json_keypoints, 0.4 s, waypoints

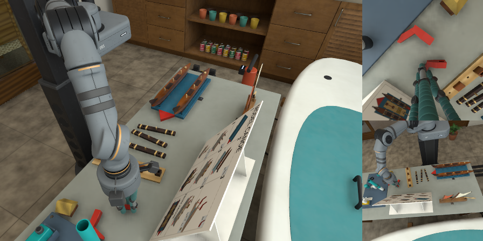R 493 -390 16, -1 1 -100, -100 -1 1, 19. Base. Camera 769 -628 685, -31 66 -68, 90 44 2
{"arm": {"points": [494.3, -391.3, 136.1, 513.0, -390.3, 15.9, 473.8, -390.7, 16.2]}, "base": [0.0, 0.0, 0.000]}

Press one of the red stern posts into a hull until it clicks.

{"arm": {"points": [497.0, -361.6, 166.0, 511.2, -355.3, 46.6, 491.3, -356.0, 45.8]}}
